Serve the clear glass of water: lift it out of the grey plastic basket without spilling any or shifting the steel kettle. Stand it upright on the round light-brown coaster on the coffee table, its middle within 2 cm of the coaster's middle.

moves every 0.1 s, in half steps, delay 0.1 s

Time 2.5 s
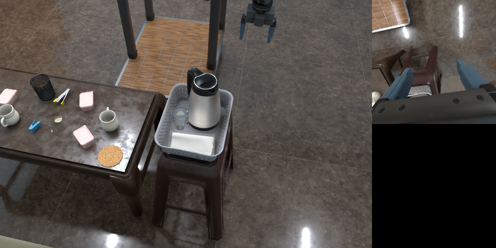C553 R567692496499600499598501478094e500661548

R498496501e479498473
R492496501499502498500e473500473
R484492501501504497500e464502472
R477492505501504497500e455502464
R470492505501506497500e442500457
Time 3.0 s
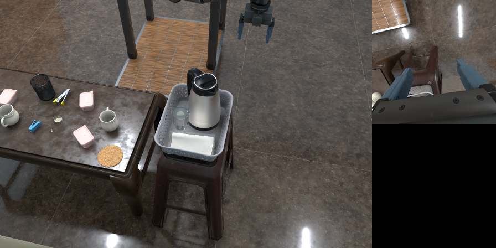C553 R565691496500600500597500477094e494661541

R460492506503508497500e435498460
R454490508505510496500e435498468
R452488509505510496500e440500477
R450488507505512496500e440502483
R439486507505514496500e432502490
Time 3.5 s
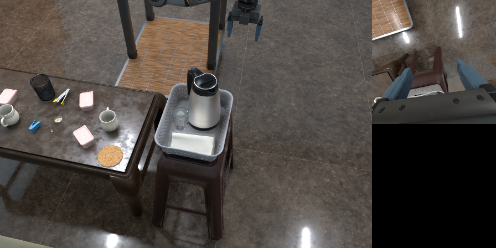C553 R555689498504600503595497469094e478661533

R426486505506516494500e424502497
R417486503508518493500e418502507
R407486498508520493500e417502516
R401484492508522493500e414500521
R396484483510524493500e414498521
